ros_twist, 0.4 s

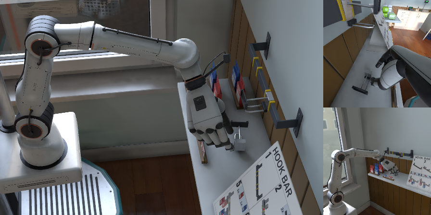R 660 -261 884, 48 -12 -87, -24 -97 0, 26, tips 21 33 176, 22 100 178, 9 62 105, -14 57 94, -31 55 84. Base. Camera 275 -1226 2085, 12 68 -72, 98 -19 -1

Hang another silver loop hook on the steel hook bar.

twist: {linear: {x: 0.039, y: -0.005, z: -0.063}, angular: {x: -0.01, y: 0.00, z: 0.00}}
gripper: {position: 0.017}
thumb: {thumb_x: 0.000, thumb_y: 0.006, thumb_z: 0.000}
index: {index_x: 0.000, index_y: -0.006, index_z: 0.000}
middle: {middle_x: 0.000, middle_y: 0.000, middle_z: 0.000}
ring: {ring_x: 0.000, ring_y: 0.000, ring_z: 0.000}
little: {little_x: 0.000, little_y: 0.000, little_z: 0.000}
cmd_vel: {linear: {x: 0.000, y: 0.000}, angular: {z: 0.000}}
